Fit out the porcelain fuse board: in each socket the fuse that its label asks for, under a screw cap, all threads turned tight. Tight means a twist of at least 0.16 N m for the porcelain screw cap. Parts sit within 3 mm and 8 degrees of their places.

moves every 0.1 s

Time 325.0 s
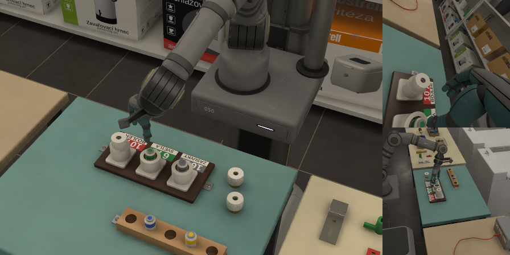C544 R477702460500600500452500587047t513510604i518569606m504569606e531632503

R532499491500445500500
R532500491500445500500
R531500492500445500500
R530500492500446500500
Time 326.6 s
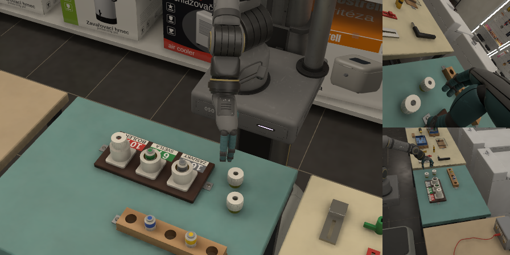C544 R521703448500600500493500400047t513510604i518569606m504569606e521625546

R516527495500464500500
R508525498500476500500
R502515499
R500507500
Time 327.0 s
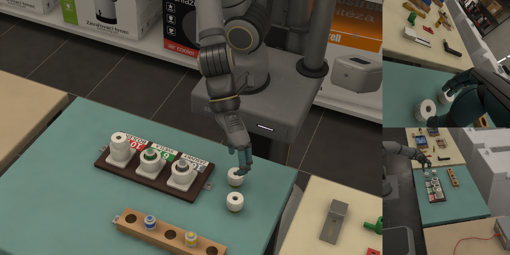C544 R527712447500600500535500406047t513510604i518569606m504569606e509629540

hold
R500500500
hold
R500502500
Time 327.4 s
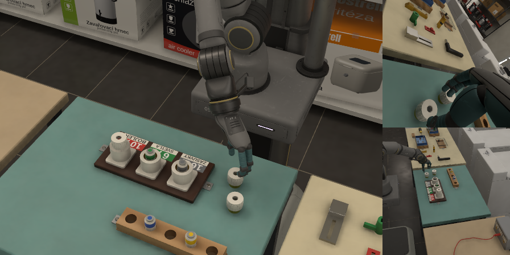C544 R527712447500600500535500406047t513510604i518569606m504569606e509629539

R499507500
R499515499
R499522499
R499525499
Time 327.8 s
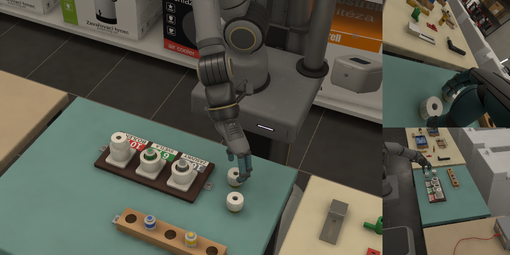C544 R527718447500600500535500406047t513510604i518569606m504569606e508629537

R499522500
R500516500
R500509500
hold
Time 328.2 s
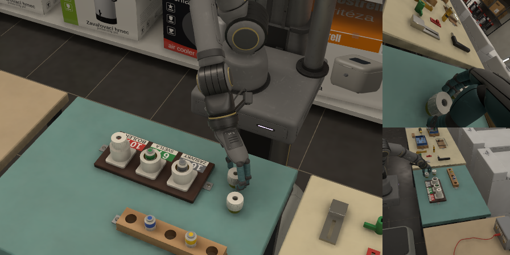C544 R527723447500600500535500406047t513510604i518569606m504569606e506630533

hold
hold
Rt500504500i500497499m499495499
Rt500506500i500496499
Ri500495500m500495500
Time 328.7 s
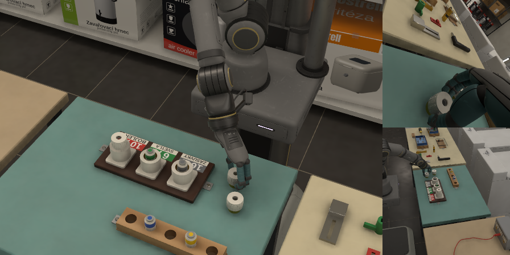C544 R527723447500600500535500406040t513513604i518566605m503565605e506630533

Rt500504500i500495500m500495500
Rt500504500i500495500m500495500
Ri500495500m500495500
Rt500504500i500496500m500495500
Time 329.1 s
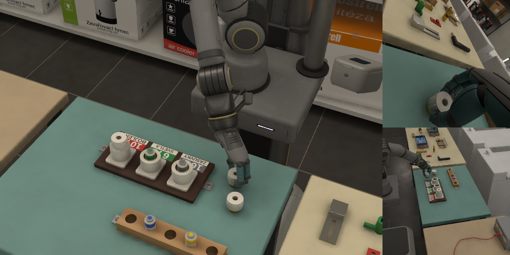C544 R527723447500600500535500406031t513517604i518561605m503560605e506630533

Rt500504500i500496500m500495500
Rt500501500i499500500m500499500
Rt501510498i499495499m500498499
Rt501518496i499490498m500496498
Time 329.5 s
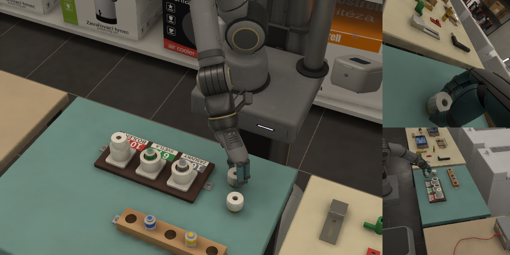C544 R527723447500600500535500406028t513518604i517559605m503558605e506630533

Rt502522493i500487496m500493497
R499497500500499500500t501520494
R499490500500498500500t501521494i500485496m501491498
R499480499500493500500
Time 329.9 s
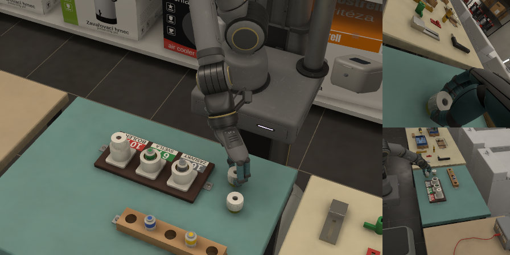C544 R527721447500600500536500407026t513519604i518559605m503558605e506630534

R499468499500479500500
R496460500500465500500
R490458500500454500500
R485462501500449500500
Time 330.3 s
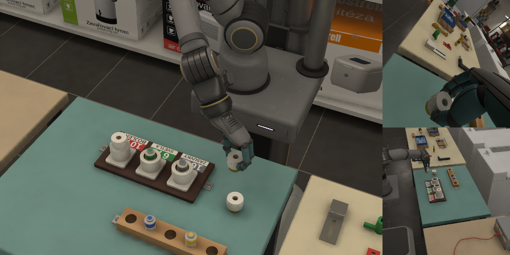C544 R526710447500600500565500424026t512519604i518558605m504558606e495638538

R479469500500447500500
R474477500501447500500
R470485500501447500500
R467491501501446500500
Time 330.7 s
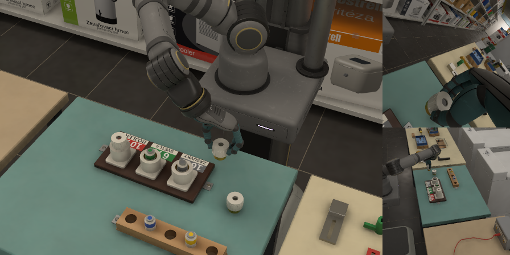C544 R516700447500600499599500485026t512519604i518558605m504558606e483652528

R465496501501446500500
R462499501501447500500
R460502501501448500500e512515455
R462504501501453500500e516507462
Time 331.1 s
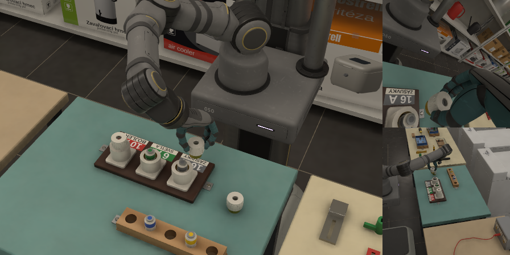C544 R505700447501600500592500539026t512519604i518558605m504558606e483660512

R472509501500465501500t503522494m500492497e514500474
R484512500500478501500e510498485
R493509500500489501500
hold
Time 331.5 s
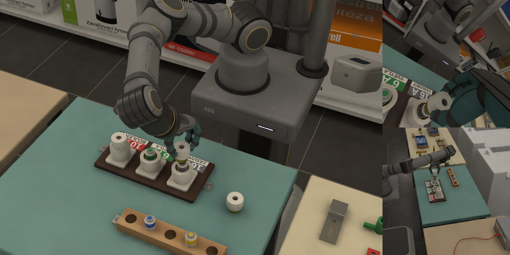C544 R497703448501600500574499568026t513519604i518558605m504557606e487661505

hold
R500500500
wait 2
R500506500
R501512500
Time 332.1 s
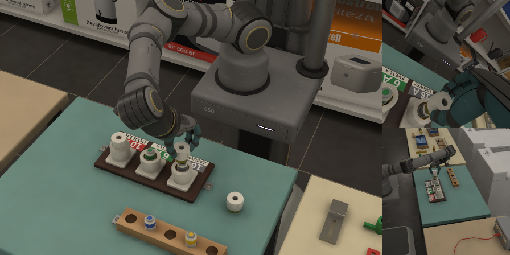C544 R497704447500600500574500568026t513519604i518558605m504557606e487661505

R501516500
R500516500
R500514500
R500511500
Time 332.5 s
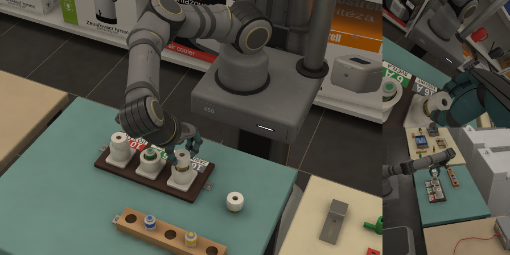C544 R497710447500600500574500568026t513519604i518558605m504557606e486663505

R500507500
hold
hold
R500501500500507500500
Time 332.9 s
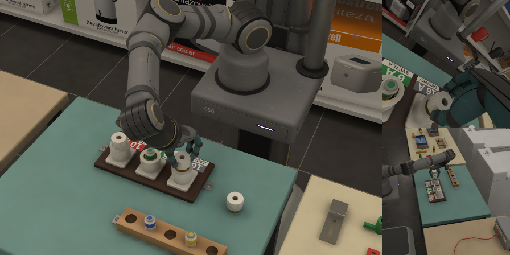C544 R498711447500600500574500568026t513519604i518558605m504557605e486663505

R500501500500515500500
R500501500500528500500
R500501500500540500500
R500501500500552500500e490484540
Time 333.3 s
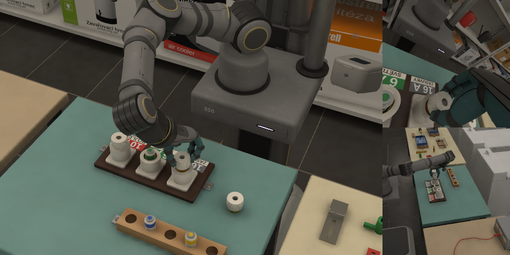C544 R498711447500600500589500545026t513519605i518558605m504557605e483662510

R500501500500559500500
R500501500500564500500
R500501500500565499500
R500501500499566499500
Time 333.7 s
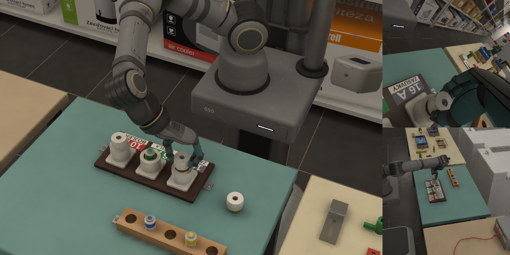C544 R498711447499600500599501484026t513519605i518558605m504557605e482654528

R500501500499565499500
R500501500500566500500e542452535
R500501499500565500500
R500501499500566500500
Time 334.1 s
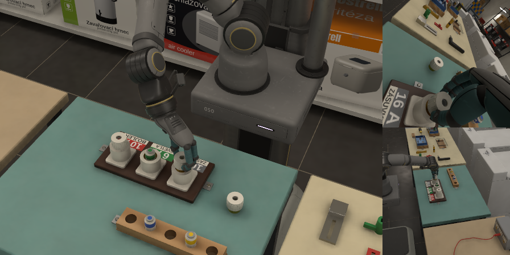C544 R498711447499600500551500414026t512519605i518558605m504557605e495638541

R499500500499563500500
R499501500499554500500
R499501500500543500500
R499501500500536500500
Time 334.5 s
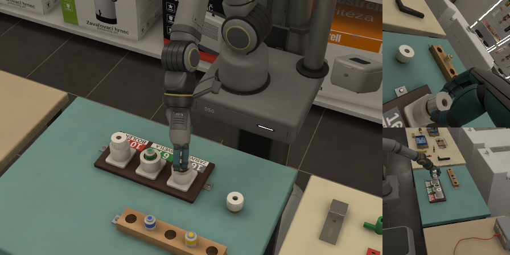C544 R498711447499600500486500401026t512519605i518558605m504557605e521625537

R499501500500532499500
R500502500500531499500
R500502500500531499500
R500501500500532500500
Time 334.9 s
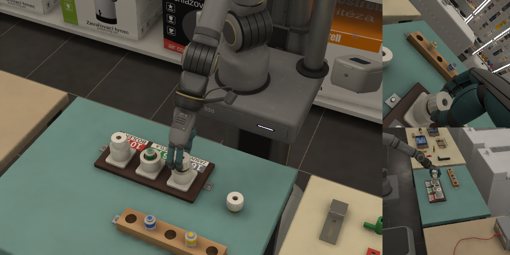C544 R498712447500600500451500413026t512519605i518558605m504557605e532623533

R499501500500533500500
R499501500500541500500
R499501500500552500500t505522493m500491497
R499501500500560501500
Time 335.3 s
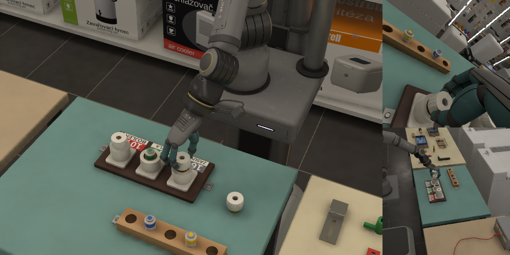C544 R498712447501600500416501445026t512519605i518558605m504557605e535623528

R499501500500564501500e526512453
R499501500500565501500
R499500500500566500500
R499500500500565500500
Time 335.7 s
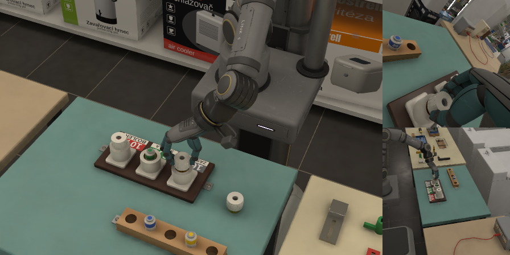C544 R497712447500600500400500509026t514519604i518558605m503557605e544628512

R500501500501565500500
R500501500501565500500
R500501500500565499500
R500500499500560499500
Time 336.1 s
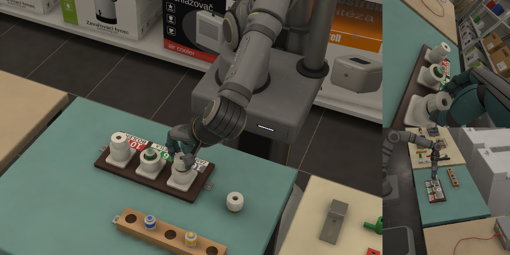C544 R497712448499600500443500582026t514518604i518558605m503556605e545639495

R500500499500553499500
R500500499500541500500
R499500500500529500500
R499500500500517500500
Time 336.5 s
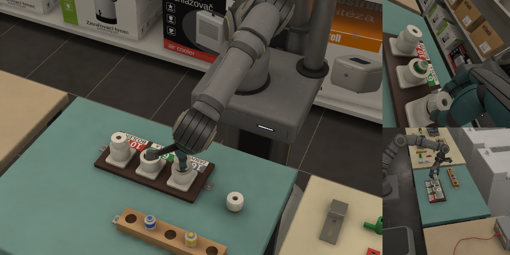C544 R497712448499600500494500600026t513519604i518558605m503557605e540646487

R499500499500508499500
hold
hold
hold
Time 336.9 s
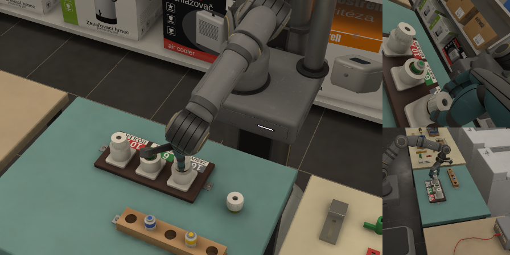C544 R497712448500600501501499600026t513518604i518558605m503557605e539647486

Rt502514497i499492498m500496499
R500500499499498500500t500502500i500499500m500499500
R500500499499496500500t500499500i500501500m500501500
R500500499499492500500t500499500i500501500m500501500
R500499499500485499500t501498500i500502500m500502500
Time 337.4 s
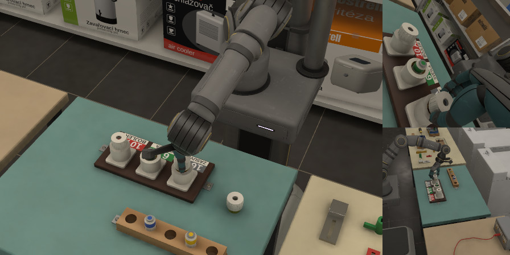C544 R497712448500600500496500600030t513516605i518560605m503559605e539647487

R500498499500476499500t500498500i500502500m500502500
R500498500500465500500t500494500i500507500m500508500
R500498500500455500500t500496500i500506500
R500499500500445500500i500504500m501506500
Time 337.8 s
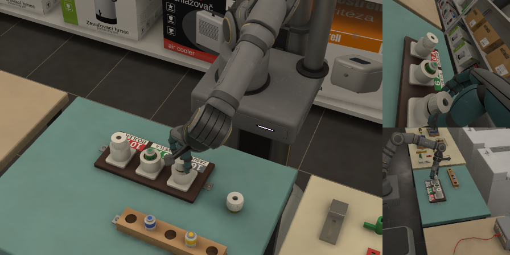C544 R497712447500600500454500589041t513512605i518566605m503566606e543642491

R499499500500438500500m501502500
R500499500500433500500
R500499500500432500500
R500499499500432500500
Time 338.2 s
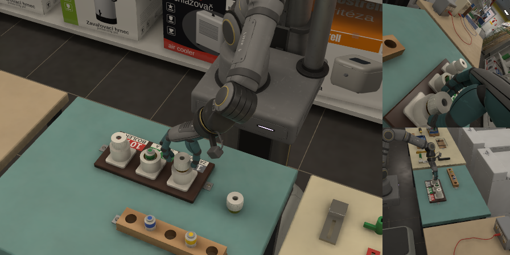C544 R497712447500600500404500530042t513512605i518566605m504567606e545631506

R500500499500432500500
R500500500500432500500
R501500500499433500500
R500500500499442500500
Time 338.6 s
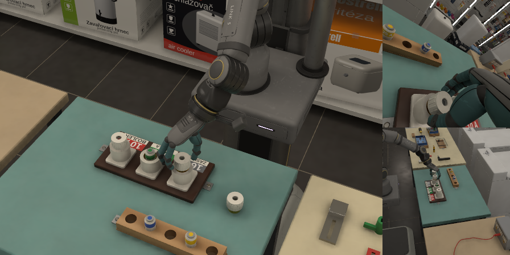C544 R498712447500600500413500451042t513512605i518566605m504567606e537624525

R500500500500452499500
R500500500500459499500
R499499500500462500500
R498498499499464500500e486500510
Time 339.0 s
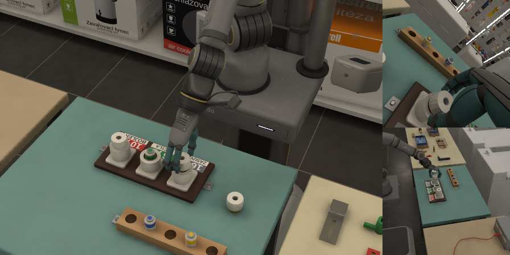C544 R498712448501600501447501415042t513512605i518566605m504567606e533623533

R498498499499466501500
R499499499499467501500e463505514
R499500500500463500500
R499501500501453500500
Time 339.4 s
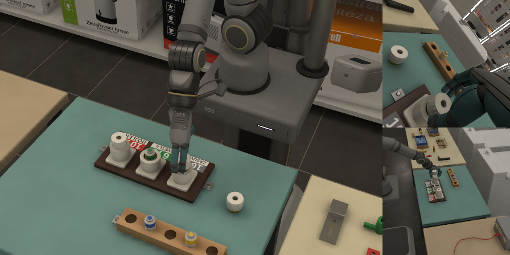C544 R498711447500600499487499401042t513512605i518566605m504567606e522624537

R499503501501442500500
R499503501500435500500
R498502501500432500500
R498501500500431500500
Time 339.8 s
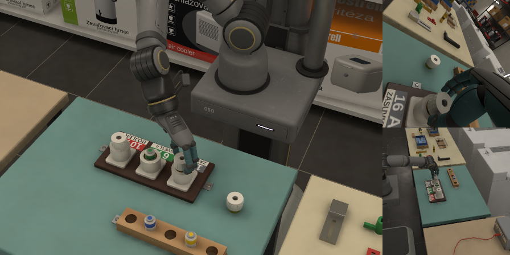C544 R498712447500600500560500420042t513512605i518566605m504567606e491642543

R499501500500431500500
R500501501500431500500e476541449
R500500501500432500500
R500499500500432500500
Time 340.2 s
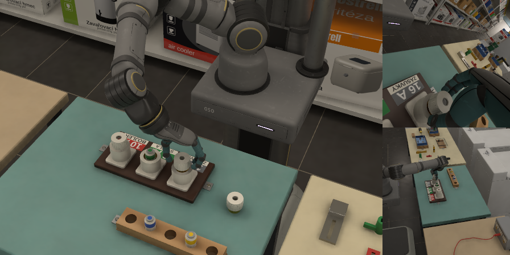C544 R497712447500600499599500490042t513512605i518566605m504567606e480658527

R500499500501434500500
R500499500501440500500e515511449
R500499500501450501500e519500460
R500498500500463501500
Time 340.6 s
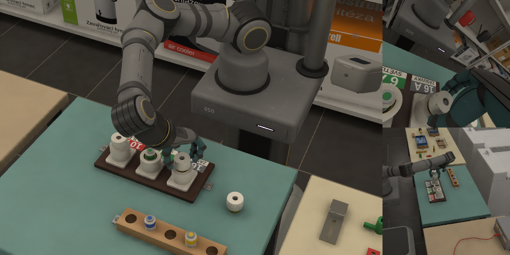C544 R497712447501600500583500555042t513512605i518566605m504567606e483664509

R500498500500476501500
R499498501500487500500
R500499501500495500500
hold
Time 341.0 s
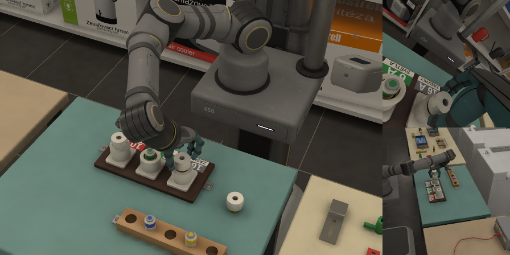C544 R497712448500600500573500568042t513512605i518566605m504567606e486663505

R500499500
hold
Rt500504500i500496500m500496500
Rt500506500i500495500m500495500
Ri500495500m500495500
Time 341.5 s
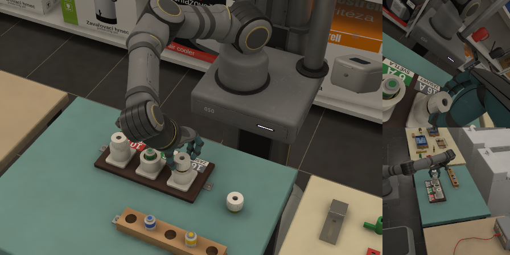C544 R497712448500600500573500568035t513515605i518563605m504563606e486663505

Rt500505500i500495500m500494500
Rt500504500i500495500m500495500
Rt500501500i500495500m500494500
Rt500505499i499497499m500498499
Rt501514497i499492498m500496498
Rt502522494i499488496m500494497
Ri499487496m500493497
R500500500500502500500t501522494i499485496m500491498
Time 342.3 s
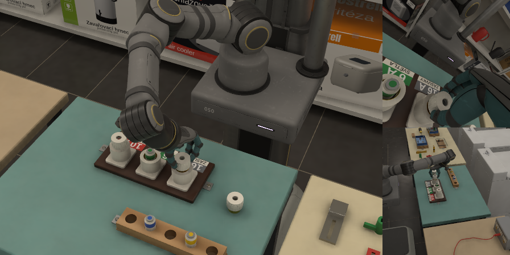C544 R497712448500600500573500568027t513519604i518559605m503559605e486663505

R500500500500508500500
R500500500500517500500
R500500500500530500500t502522493
R500500499500542500500e491488530
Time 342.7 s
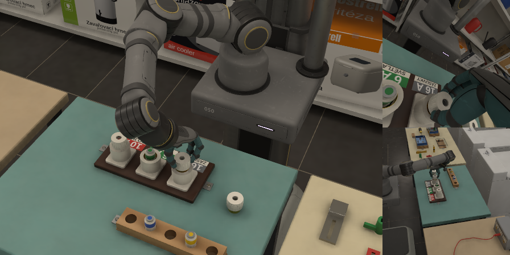C544 R497712448500600500584500554026t513519604i517558605m503558606e484663508

R500500499500553500500
R500500499500560500500
R500500499500564500500
R500500499499565500500
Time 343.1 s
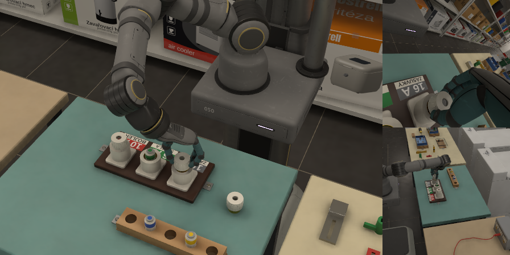C544 R498712448499600500599501490026t513520604i518558605m503558606e482656524

R500500499499565500500e520462550
R500500499499565499500
R500500499500565499500
R499500499500564500500
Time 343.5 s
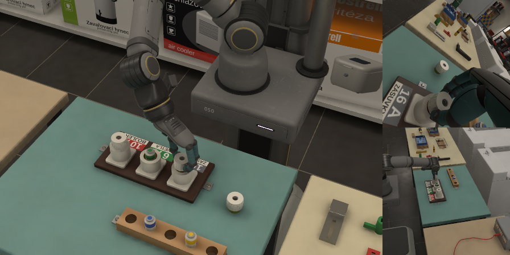C544 R498712447500600500563500422026t513519604i517558605m503558606e491642539

R499500499500564500500
R499500499499561500500
R499500499499551500500
R499500499499541500500
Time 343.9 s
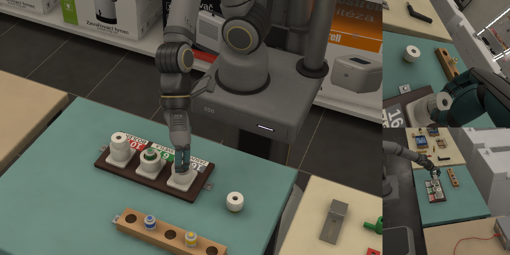C544 R498712447500600500496500400026t512519604i517558605m503558606e516626538

R498499499500534500500
R499500500501531500500
R499501500501530500500
R499501500500530500500
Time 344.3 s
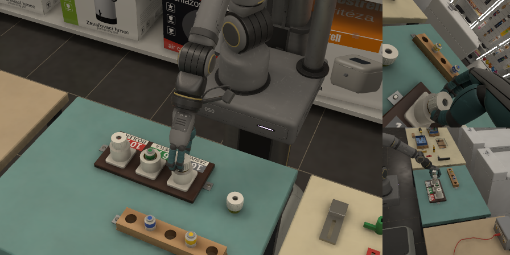C544 R498712447500600501458500409026t513520604i518558605m503558606e532623533

R499500500500530500500
R499500500500531500500t501521494i500486496m501492497
R498500500500539500500
R498500500499550500500
